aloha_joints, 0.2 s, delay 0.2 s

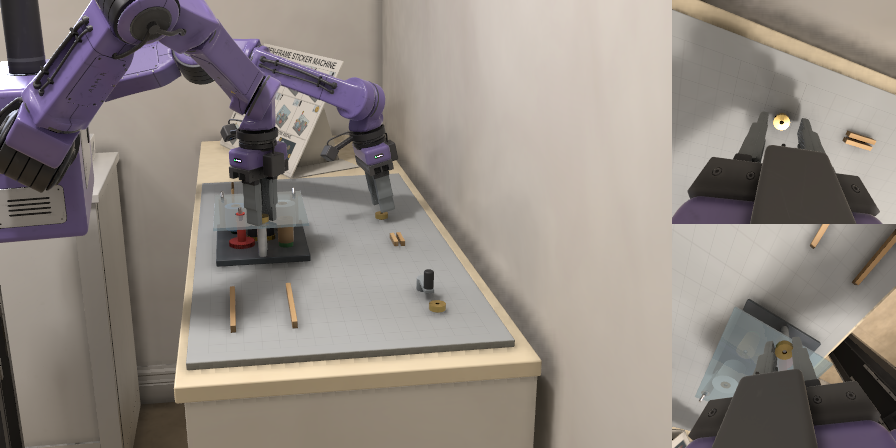R joints 147 24 37 119 -30 -65 126, 416 -125 100, 0 0 -100, -79 -61 0, 25. L joints 107 -3 42 45 -27 -74 58, 681 52 49, 21 0 -98, 4 -100 1, 44. Torso joints 673. Base. Camera 230 -1585 574, 20 93 -32, 98 -22 -2
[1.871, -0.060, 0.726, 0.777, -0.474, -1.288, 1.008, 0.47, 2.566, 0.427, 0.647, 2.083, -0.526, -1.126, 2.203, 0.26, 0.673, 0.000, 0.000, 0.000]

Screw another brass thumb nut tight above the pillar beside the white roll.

[1.873, -0.060, 0.725, 0.781, -0.475, -1.286, 1.009, 0.47, 2.627, 0.356, 0.582, 2.090, -0.447, -1.056, 2.439, 0.15, 0.673, 0.000, 0.000, 0.000]
